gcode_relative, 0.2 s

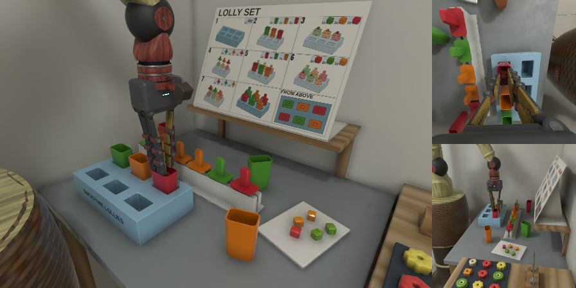R 415 -60 126, 0 0 -100, -99 10 0, 19. Camera 74 -431 394, 75 51 -42, 57 -82 1

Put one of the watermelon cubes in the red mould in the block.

G91 G1 X-0.8 Y-0.1 Z0.0 A0.0 B0.0 C0.0 S23.9
